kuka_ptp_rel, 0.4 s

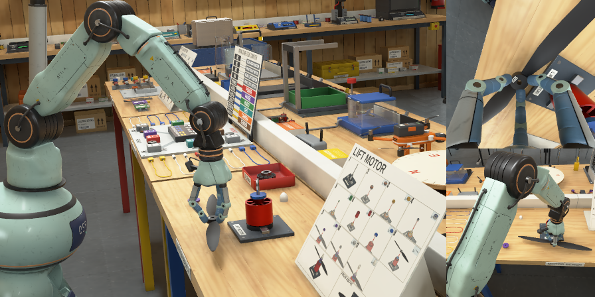R joints 21 33 100 3 41 -36, 466 -181 57, -1 0 -100, 97 23 0, 25, tips 0 -25 147, 18 11 147, -13 8 147. Torso joints 292. Base. Camera 602 -1868 662, -6 97 -25, 100 5 -6

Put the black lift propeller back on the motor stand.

PTP_REL {A1 -1.18, A2 -5.20, A3 -7.29, A4 -0.73, A5 12.08, A6 -0.43}
GRIP(10.4)
SET_index({index_x 1.4, index_y -1.0, index_z -0.3})
